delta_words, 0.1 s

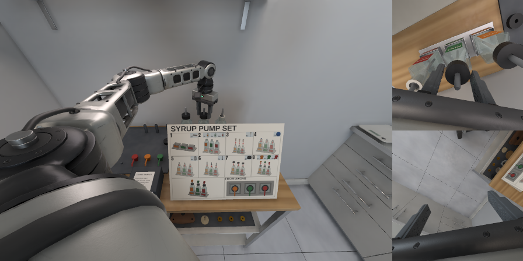R 434 111 -48, 0 100 0, -71 0 70, 110. L 39 353 554, 0 100 0, -81 0 59, 50. Base. Head 44 40. Camera 544, 0 64 77, 100 0 0

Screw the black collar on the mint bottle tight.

R right 0 L right 0 ccw 27 B500500500 E499500
